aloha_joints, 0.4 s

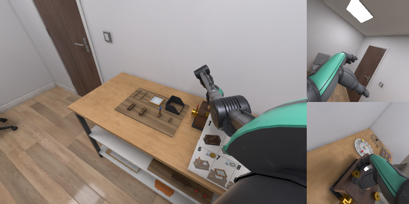R joints 46 33 9 35 -21 -97 101, 413 -648 146, -1 0 -100, -71 -71 1, 18, tips 16 30 124, 24 63 126, 6 62 125, -10 43 56, -22 42 51. L joints 21 43 54 115 82 -73 47, 381 460 681, 69 -71 -15, -69 -58 -44, 96, tips 15 12 123, 21 -106 124, 4 -106 125, -13 -107 122, -28 -104 102. Torso joints 420. Base. Head -30 41. Camera 76 -41 668, 65 -37 -66, -50 -87 0
[0.373, 0.759, 0.938, 2.010, 1.424, -1.282, 0.820, 1.00, 0.015, 0.012, 0.123, 0.021, -0.106, 0.124, 0.004, -0.106, 0.125, -0.013, -0.107, 0.122, -0.028, -0.104, 0.102, 0.804, 0.581, 0.161, 0.620, -0.370, -1.697, 1.766, 0.18, 0.016, 0.030, 0.124, 0.024, 0.063, 0.126, 0.006, 0.062, 0.125, -0.010, 0.043, 0.056, -0.022, 0.042, 0.051, 0.420, 0.000, 0.000, 0.000, -0.520, 0.717]

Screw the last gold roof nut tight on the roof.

[0.373, 0.758, 0.938, 2.013, 1.423, -1.282, 0.821, 1.00, 0.015, 0.012, 0.123, 0.021, -0.106, 0.124, 0.004, -0.106, 0.125, -0.013, -0.107, 0.122, -0.028, -0.104, 0.102, 0.551, 0.570, 0.244, 0.973, -0.316, -1.635, 1.467, 0.22, 0.015, 0.027, 0.125, 0.025, 0.065, 0.126, 0.006, 0.065, 0.125, -0.010, 0.043, 0.056, -0.021, 0.041, 0.052, 0.421, 0.000, 0.000, -0.001, -0.517, 0.715]
